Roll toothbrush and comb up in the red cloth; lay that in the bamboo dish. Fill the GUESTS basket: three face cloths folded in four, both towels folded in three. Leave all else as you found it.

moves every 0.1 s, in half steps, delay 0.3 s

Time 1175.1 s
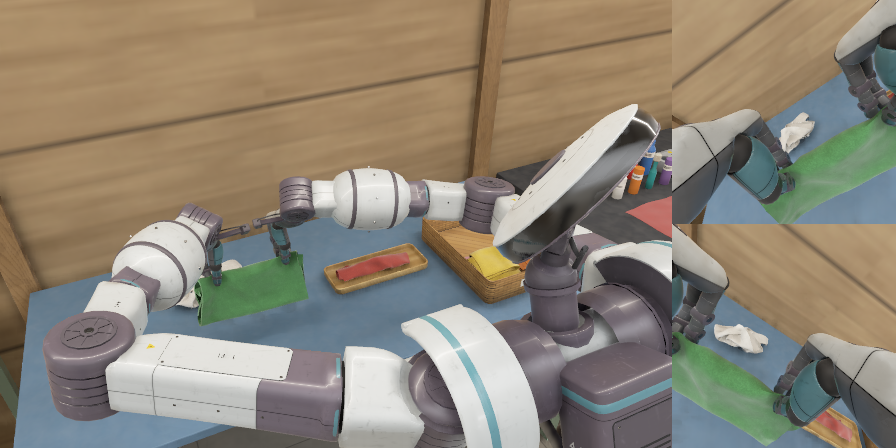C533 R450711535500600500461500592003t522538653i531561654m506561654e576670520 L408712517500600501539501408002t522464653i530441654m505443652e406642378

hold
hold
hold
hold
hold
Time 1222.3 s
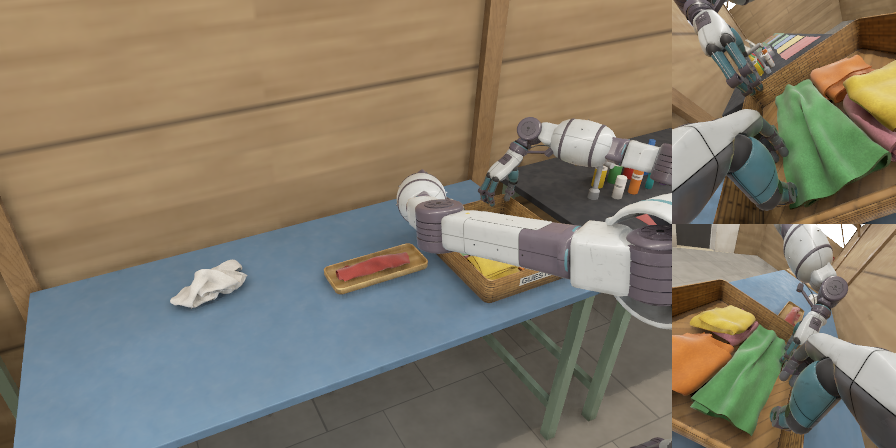C533 R625746656500600500408500461045t522525653i530590655m506591654e732689598 L581771639502600501412502452045t521475653i530410654m506410655e550685523

L506508504
L506506504t500497500i500504500m500504500
L506508504t500497500i500504500m500504500
L508508503i500504500
L508506503t500497500i500504500m500504500
L509508505t501496500i500504500m500504500
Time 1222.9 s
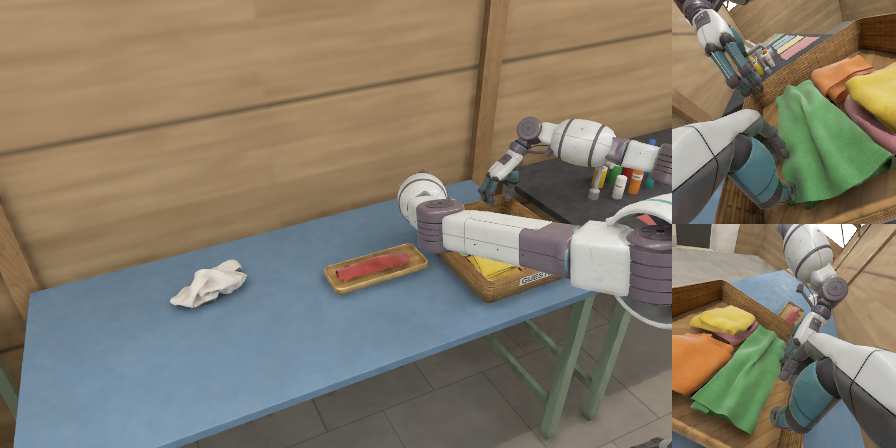C533 R625746656500600500408500461045t522525653i530590655m506591654e732689598 L582771640502600501412502452037t521472653i530414654m506416654e551685524

L509508505m500504500
L509506505t500496500i500503500m500504500
L508508503t500496500i500502501m500504500
Lt500496500i500501501m500504500
Lt500495500i500501501m500504500
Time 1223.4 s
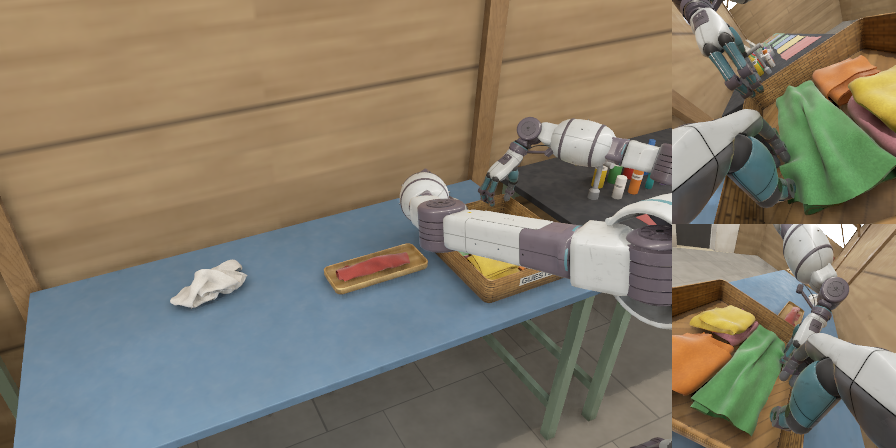C533 R625746656500600500408500461045t522525653i530590655m506591654e732689598 L584771641502600501412502452027t521469653i530422654m506422654e552686525

L500508500t500495500i500503500m500504500
Lt500495500m500504500
Lt500495500i500503500m500504500
Lt500495500i500503500m500504500
Lt500495500i500503500m500504500
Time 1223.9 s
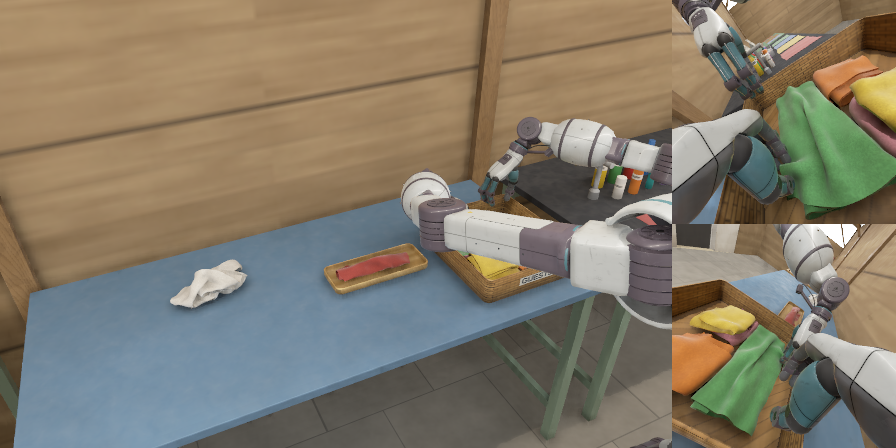C533 R625746656500600500408500461045t522525653i530590655m506591654e732689598 L585771642502600501412502452016t521464653i530427654m506428654e552686525

Lt500494500i500504500m500504500
Lt501493500i500499500m500504500
Lt501492499m500505500
Lt501492499m500505500
Lt501494498i500502499m500501499
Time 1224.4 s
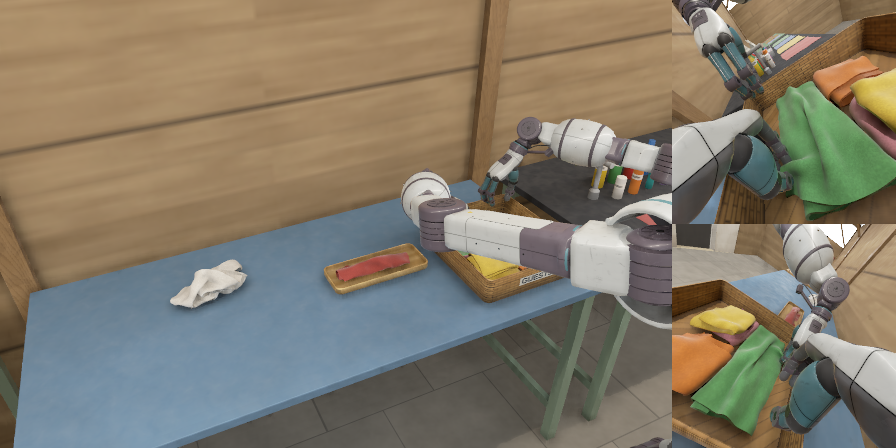C533 R625746656500600500408500461045t522525653i530590655m506591654e732689598 L585771642502600501412502452008t521459654i530429655m506434654e552686525

Lt502481494i500511497m500505497
L500508500t504470488i500519493m500510494
Lt505465484i499522491m501512493
Lt504466485
R498500501
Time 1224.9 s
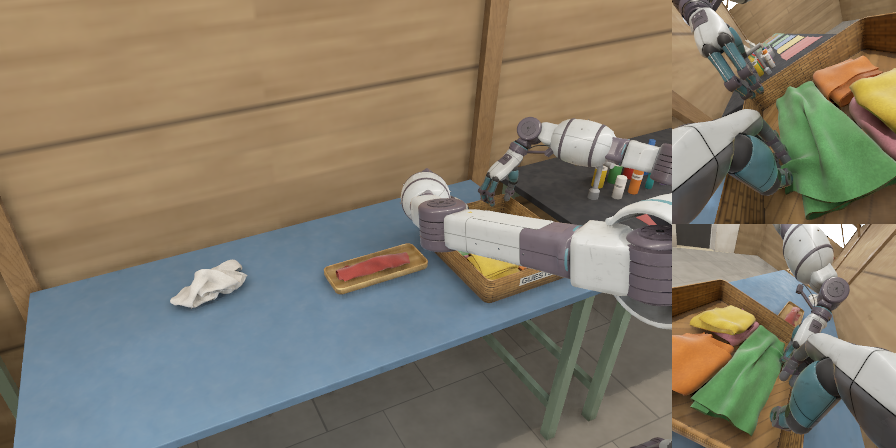C533 R625746656500600500408500461045t522525653i530590655m506591654e732689598 L585771641502600501412502452002t521454653i530429654m506435655e552686525

L498508501
hold
hold
L498496501
L498490501
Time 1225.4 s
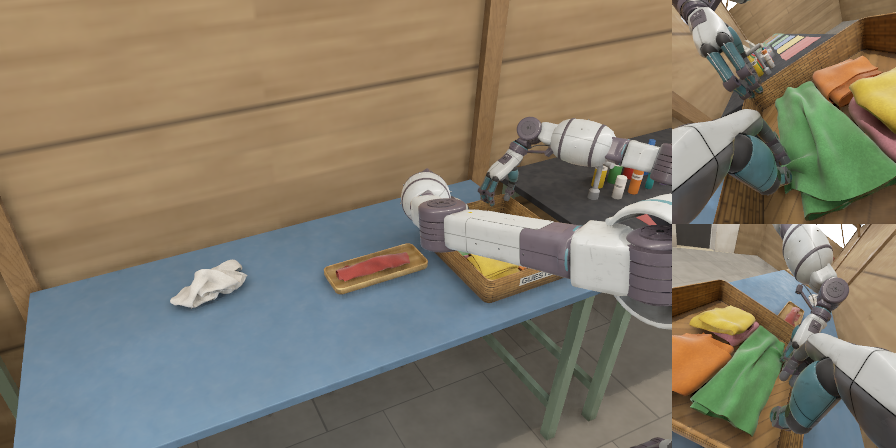C533 R625745656500600500408500461045t522525653i530590655m506591654e732689598 L585771641502600501412502452000t520453653i528431654m506436654e552686525

L497484503
L497476503
L495468504
L493470505
L492474508
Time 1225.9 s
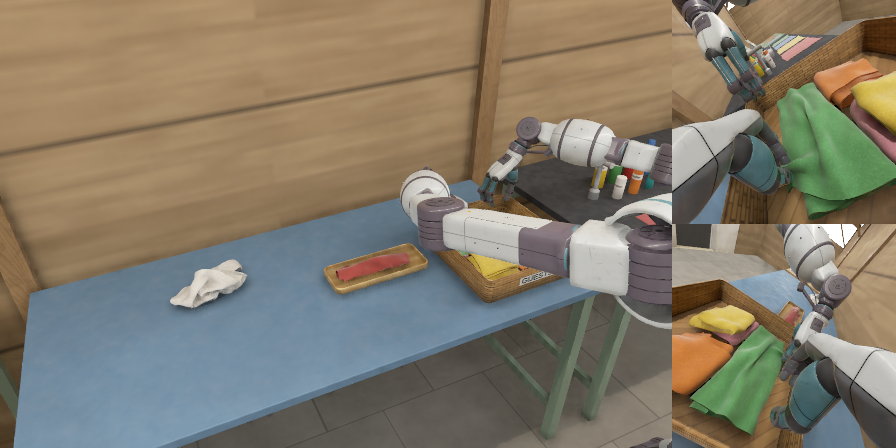C533 R625746656500600500408500461045t522525653i530590655m506591654e732689598 L584768642502600501412502452000t520452653i528431654m506436654e551685525

L491478508
L492484508
L493490505
L496494502
L498498501500498500500
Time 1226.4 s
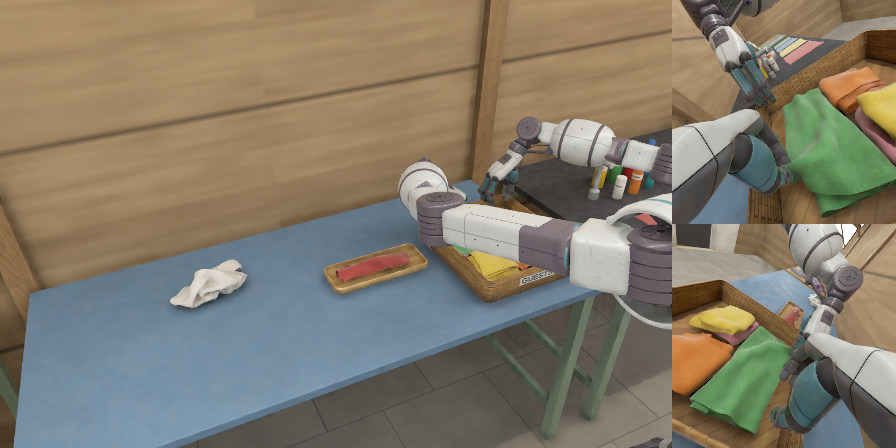C533 R625746656500600500408500461045t522525653i530590655m506591654e732689598 L582761644502600501412502452000t520452653i528431654m506436654e551681525

Le498492501
hold
hold
hold
hold
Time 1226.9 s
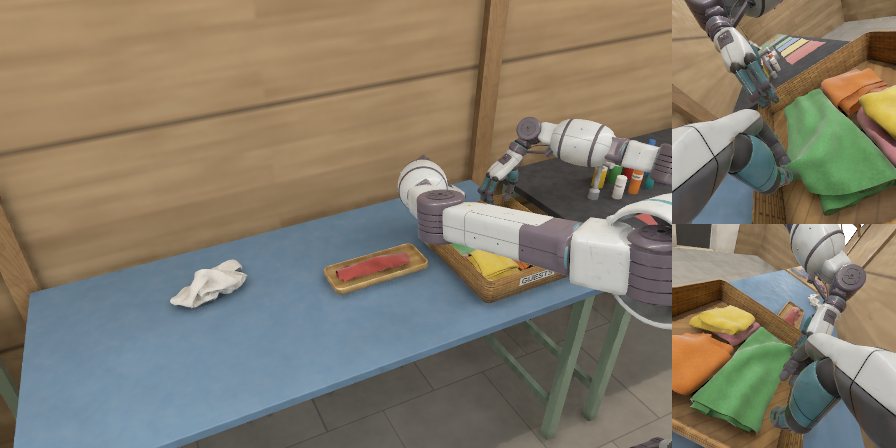C533 R625746656500600500408500461045t522525653i530590655m506591654e732689598 L582760644502600501413502451000t520452653i528431654m506436654e551680526

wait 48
R498506501500504500500 L502502499
R497514503500508500500 L502504499
R495522504500510500500 L503508501
R493524505500512500500 L503508501
R493528503500512500500 L504510500
R493530503503510501500 L502510499
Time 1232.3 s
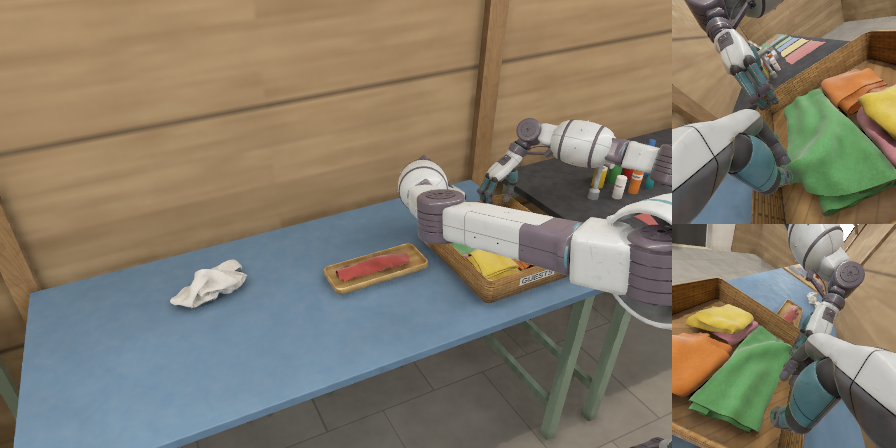C533 R624747656500600500407500464045t522525653i530590655m506591654e732690598 L582760644502600501413502451000t520452653i528431654m506437654e551680526

R495530502503508501500 L504512498
R497528503501508502500 L502510499
R499530503 L502510499
R501532502500502500500 L502512499
R500530500 L502512499
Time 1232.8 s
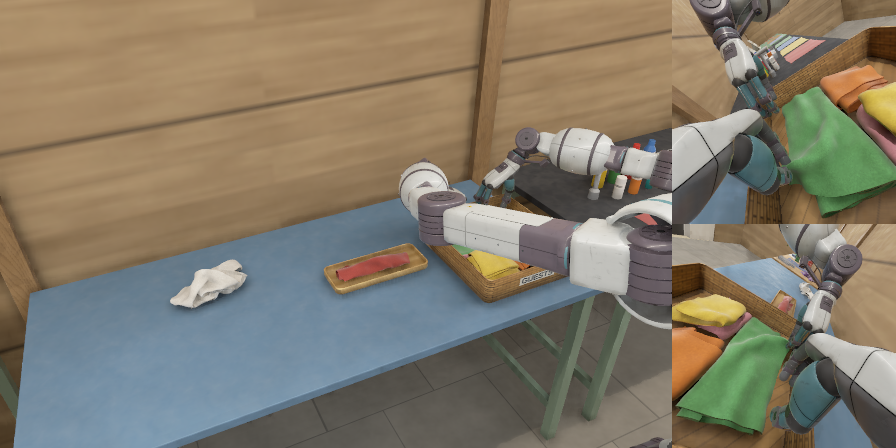C533 R623755658500600500404500473045t522525653i530590655m506591654e732694597 L583763644502600501413502451000t520452653i528431654m506437654e552682526

R500528500e497506497 L502510499
R500526500 L502510499
R500524500 L502510499
R499522498 L502508499
R499514498 L500506500
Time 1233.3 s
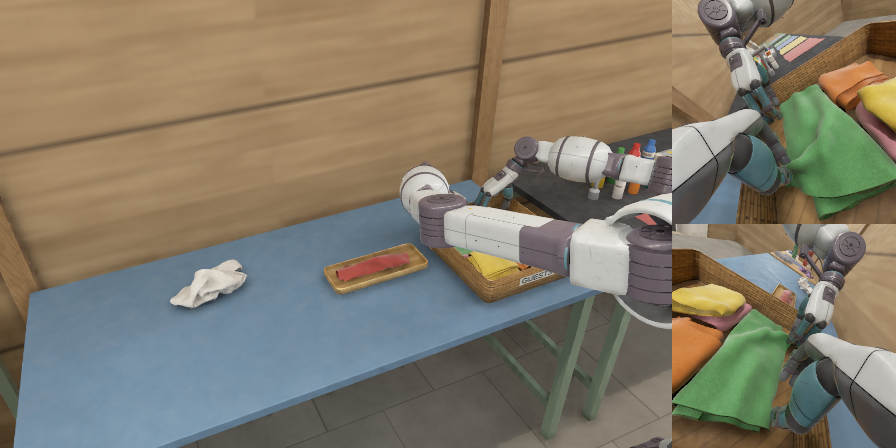C533 R622763658499600500403499476045t522525653i530590655m506591654e731697595 L583766644502600501413502451000t520452653i528431654m506437654e552683526

R500506500
hold
hold
hold
hold
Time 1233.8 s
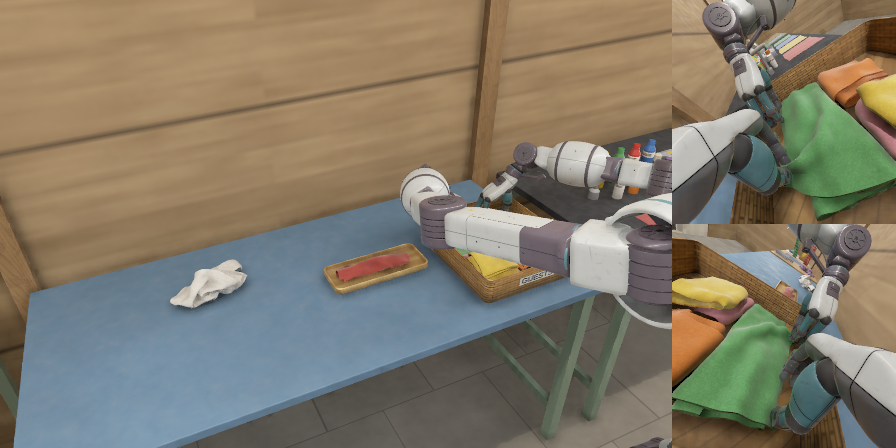C533 R622768658499600500403499476045t522525653i530590655m506591654e730699595 L584768644502600501413502451000t520452653i528431654m506437654e553685526

hold
R500504500
R500506500
R500508500
R500508500
R500508500
R500508500
R500508500i500501500
